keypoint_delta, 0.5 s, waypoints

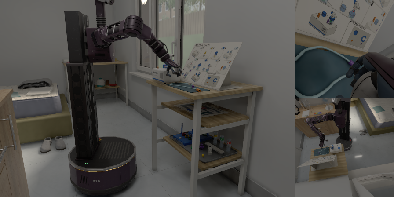R 160 183 1252, 0 100 1, 97 0 -25, 22, tips 14 15 91, 13 63 91, 5 36 62, -9 34 55, -18 33 50. Base. Camera 1024, 0 25 97, 100 1 0

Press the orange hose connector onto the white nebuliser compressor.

R529450401503500498495500502t500500500i500500500m500500500r500500500l500499499 B500500500
